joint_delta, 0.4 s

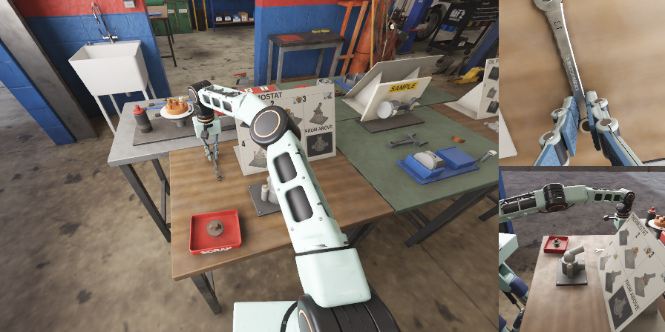R joints -7 71 54 45 -51 81 -156, 649 280 880, 0 -1 -100, -31 95 -1, 12. Torso joints 321. Base. Camera 1 134 1459, 71 -1 -71, -2 -100 0

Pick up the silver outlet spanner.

R541446543565495527472488 B500500500
